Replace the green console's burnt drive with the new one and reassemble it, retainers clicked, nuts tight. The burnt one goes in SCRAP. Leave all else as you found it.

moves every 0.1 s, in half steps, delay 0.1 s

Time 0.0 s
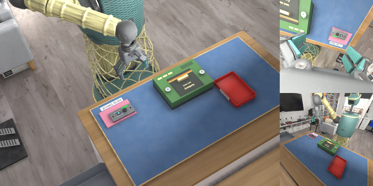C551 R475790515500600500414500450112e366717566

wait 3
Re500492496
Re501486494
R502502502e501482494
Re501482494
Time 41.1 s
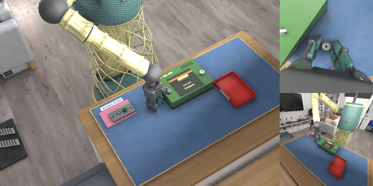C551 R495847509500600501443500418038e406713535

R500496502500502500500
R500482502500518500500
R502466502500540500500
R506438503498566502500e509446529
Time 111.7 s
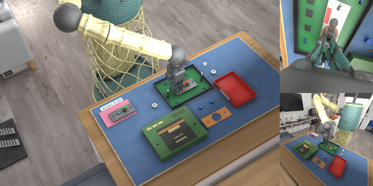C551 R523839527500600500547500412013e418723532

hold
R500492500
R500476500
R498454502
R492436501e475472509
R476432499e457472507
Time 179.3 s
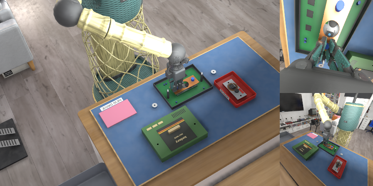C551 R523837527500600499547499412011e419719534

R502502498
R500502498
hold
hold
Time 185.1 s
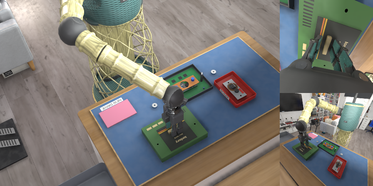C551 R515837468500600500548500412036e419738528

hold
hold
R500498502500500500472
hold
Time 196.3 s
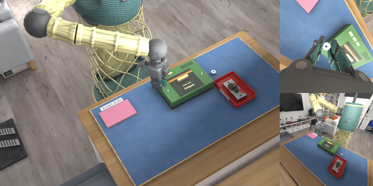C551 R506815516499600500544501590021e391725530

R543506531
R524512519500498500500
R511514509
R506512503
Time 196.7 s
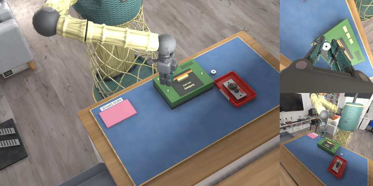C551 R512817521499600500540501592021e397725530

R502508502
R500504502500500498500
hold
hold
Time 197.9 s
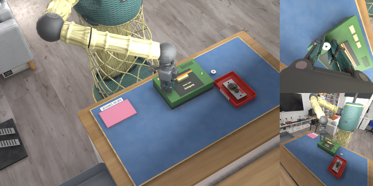C551 R512829520500600500540500592021e399731528

R502506500
R502504500500500500504
hold
hold
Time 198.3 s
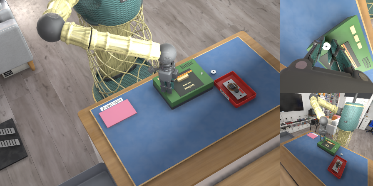C551 R512829520500600500540500592021e399731528

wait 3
R502504500500508500500
R502504500500544500500e502498500
R502504500500582500500
R502504500500600500500e507480507
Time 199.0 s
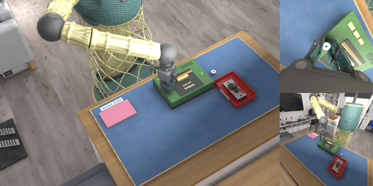C551 R512829520500600500566500575021e400729529

R502504500500604500500e509480507
R502504500500604500500e509480507
R502504500498604500500
R502504500498604500500e515474510
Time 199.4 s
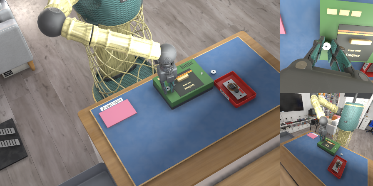C551 R512829520500600500600500508021e402724530

R502504500500606500500
R500504500500608500500e517472512
R500504500500608502500
R500504500500610502500e522468515
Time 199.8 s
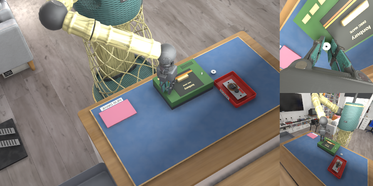C551 R512829520500600500576500435021e406717533

R500502500500610502500
R500502500500608502500e526466519
R500502500500608502500
R500502500500608502500e530464522
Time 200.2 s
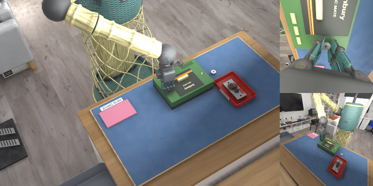C551 R512829520500600500505500400021e411710537

R500502500500610502500
R500502500500610502500e537460528
R500502500500612502500
R500502500500616502500e544456535
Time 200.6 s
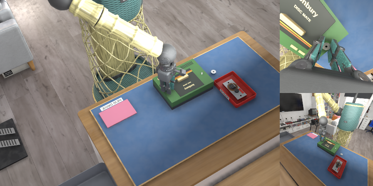C551 R512829520500600501429501429021e418701544

R498502500498618502500
R498502500498618502500e554456542
R498502498500618502500
R498502498500618502500
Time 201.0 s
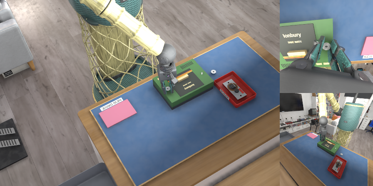C551 R513829520501600501400501510021e428691552

R498502498500618504500e568464554
R498502498500618504500
R498502498498620504500e570472556
R498500498498618504500
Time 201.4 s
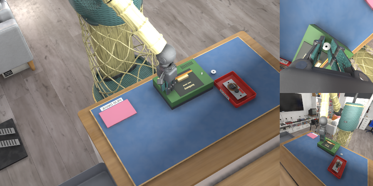C551 R513830520501600501445500584021e442684564

R498500498498618502500
R498500498498618502500e576484561
R498500496500618502500
R496500496500618502500e574496561
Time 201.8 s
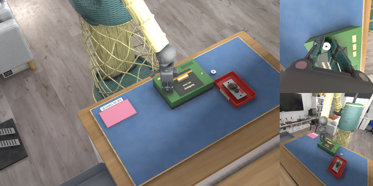C551 R513830520501600501530499595021e456681576

R496500496498604504500e566500556
R498498496498560504500
hold
hold
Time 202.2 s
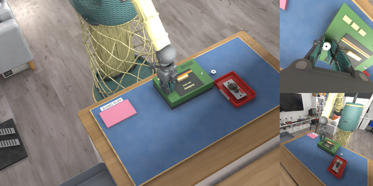C551 R513830521500600501571499570021e464681583

R498500500500500500500
hold
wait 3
R500500500500500500500
hold
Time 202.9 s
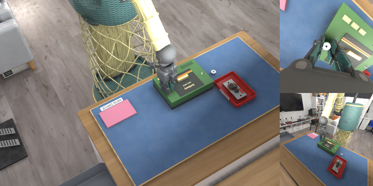C551 R513830521501600501572499569021e465681583

hold
hold
R500500500500500500500
hold
hold
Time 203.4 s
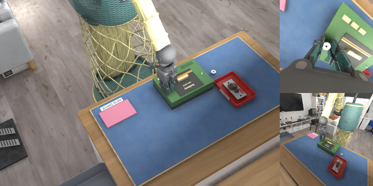C551 R513830521501600501573499568021e465681583

hold
R498500498500492500514
R498500496498482502500e509500507
R498500498498452502500e500500500
R502498502500420500500
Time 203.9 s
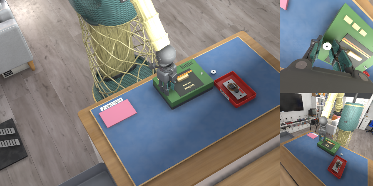C551 R512830520500600500565500576035e465681583

R500500502502400500500
R498500500502388500500
R500500500500384498500e430508442
R502500502500382498500
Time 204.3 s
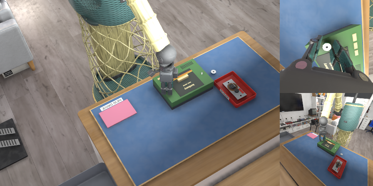C551 R512830520499600500494500600035e453681573

R500500502502382500500e430518440
R500500500502382500500
R502500500502384498500e432528442
R502500502500384498500e432534444
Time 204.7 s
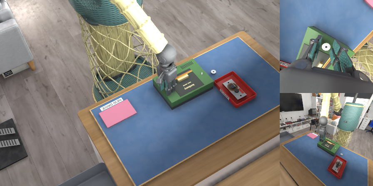C551 R512830520500600500419500558035e438686560

R500500502500382500500
R500500502500382500500e439540449
R502500500502382500500
R502500500502382500500
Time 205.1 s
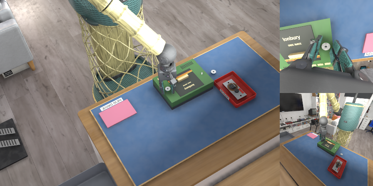C551 R512830520500600500403500474035e425694549

R502500500502384498500e448548458
R502500502500386498500
R500502502500388498500e457546467
R500500502500388500500
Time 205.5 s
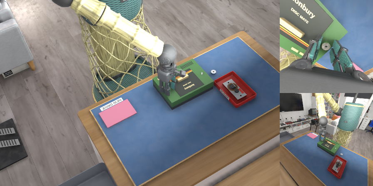C551 R512830520500600500458500409035e415704541

R500500500500390500500e465544472
R502500500500390500500
R502500500502392500500e472542477
R500500502502394500500
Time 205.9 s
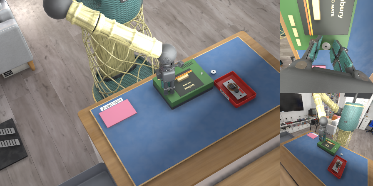C551 R512830520500600500539500408035e409713535

R500500502500392498500e476538481
R500500502500392498500
R500500500500394500500e483532486
R502500500500394500500
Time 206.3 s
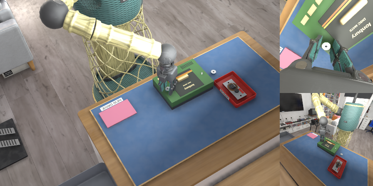C551 R512830520500600500593500464035e404720532

R502500502500396500500e485534486
R500500502500398500500
R500500500502398500500
R502500500502396500500e489528491
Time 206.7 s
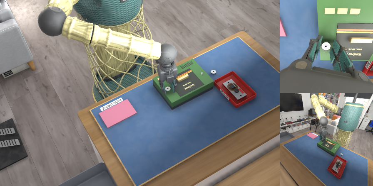C551 R512830520500600500592500540035e402726530

R502500500500398498500
R500500502500404498500e489524493
R500498500500440500500
hold
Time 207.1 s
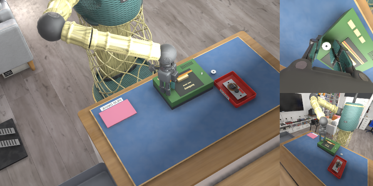C551 R512830520500600500543500590035e400731528

R502500502500498500500
R500500502500500500500
hold
R500500500500500500480
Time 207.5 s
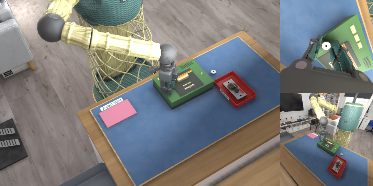C551 R512830520500600500540500592035e400731528

hold
hold
hold
R502500500500508500500
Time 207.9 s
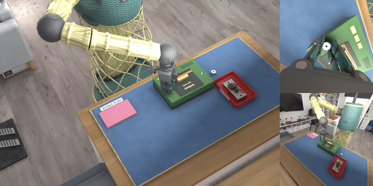C551 R512830520500600500540500592021e400731528

R502500500500542500492e504492502
R502500500500582500500
R502500500498600500500e509478507
R502500500498602502500
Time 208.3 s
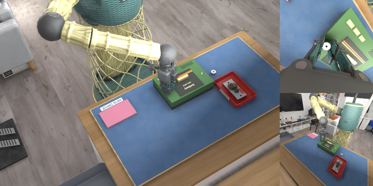C551 R512830520500600500573500568021e401728529

R500500500500602500500e511474509
R500500500500604500500e511476509
R500500500498604502500
R500500500498604502500e517470512
